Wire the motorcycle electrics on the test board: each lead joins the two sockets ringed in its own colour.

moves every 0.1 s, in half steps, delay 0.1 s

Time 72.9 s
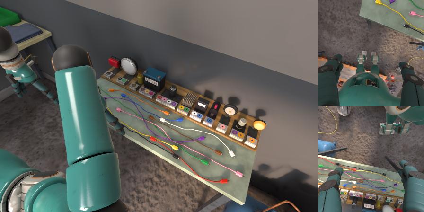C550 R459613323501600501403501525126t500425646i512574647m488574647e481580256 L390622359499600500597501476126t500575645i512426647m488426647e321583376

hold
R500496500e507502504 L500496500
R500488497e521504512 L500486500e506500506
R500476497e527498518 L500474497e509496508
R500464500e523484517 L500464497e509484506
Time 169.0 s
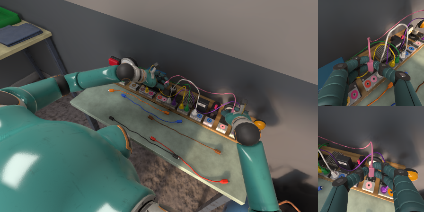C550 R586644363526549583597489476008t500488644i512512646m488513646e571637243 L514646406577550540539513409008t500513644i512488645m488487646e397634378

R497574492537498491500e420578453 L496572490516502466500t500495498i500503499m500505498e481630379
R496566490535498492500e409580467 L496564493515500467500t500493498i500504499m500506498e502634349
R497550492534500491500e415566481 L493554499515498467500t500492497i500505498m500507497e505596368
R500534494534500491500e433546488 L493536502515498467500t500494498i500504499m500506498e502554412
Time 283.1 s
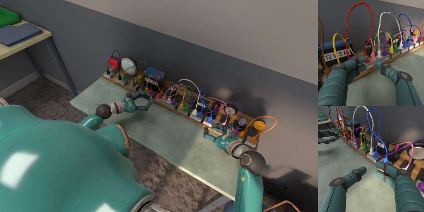C550 R564654350473550582595500531020t500481645i512518647m488518647e557649234 L492660393587516546544512411019t500519646i512482647m488482647e392668314

L463476461480502520500
L468478472478500523500
L476484485478498523500
L484492496478498523500
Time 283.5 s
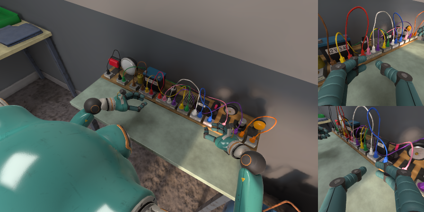C550 R564654349473550582595500531020t500481645i512518647m488518647e557650234 L486656387584534542543506410020t500519646i512482647m488482647e393669311

L489496503479498522500
L493498504486498514500
L497498503492498509500e517500514
L499500501
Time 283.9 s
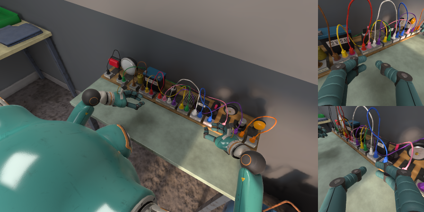C550 R564655349473550582595500531020t500481645i512518647m488518647e557650234 L483656387578550539544500410020t500519646i512482647m488482647e398669318

hold
hold
hold
hold
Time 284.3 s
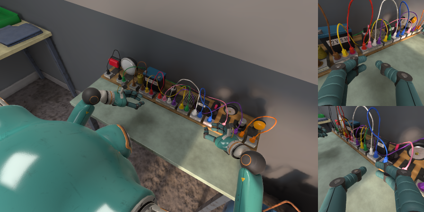C550 R564655349473550582595500531020t500481645i512518647m488518647e557650234 L483655387577550538544500410020t500519646i512482647m488482647e399669318

hold
hold
hold
hold
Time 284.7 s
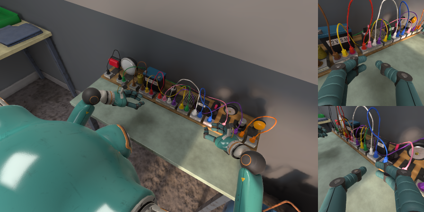C550 R564655349473550582595500531020t500481645i512518647m488518647e557650234 L483656387577550538544500410020t500519646i512482647m488482647e399669318

done
